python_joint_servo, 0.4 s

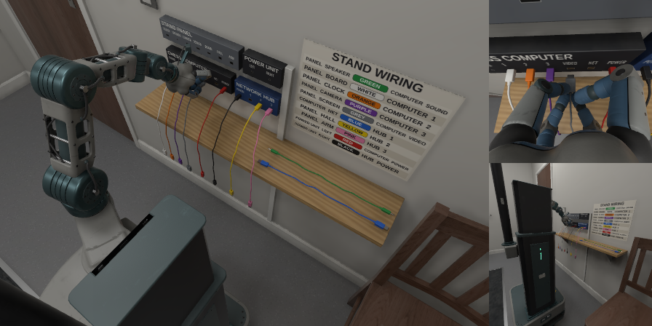R joints 23 57 16 107 6 15 143, 281 -601 926, 3 -67 -74, -69 53 -50, 8, tips 0 -13 157, 21 0 125, 0 14 160, -14 0 160. Torso joints 493. Base. Camera -399 66 1693, 35 -50 -80, -82 -58 0
arm.servo_j([0.399, 0.987, 0.281, 1.870, 0.099, 0.259, 2.497])
arm.gripper.move(0.008)
arm.move_thumb(0.000, -0.013, 0.157)
arm.move_index(0.021, 0.000, 0.125)
arm.move_middle(0.000, 0.014, 0.160)
arm.move_ring(-0.014, 0.000, 0.160)
torso.move(0.493)
base.move(0.000, 0.000, 0.000)

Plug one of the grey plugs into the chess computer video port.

arm.servo_j([0.417, 0.989, 0.288, 1.861, 0.065, 0.256, 2.496])
arm.gripper.move(0.000)
arm.move_middle(0.000, 0.006, 0.156)
arm.move_ring(-0.006, 0.000, 0.156)
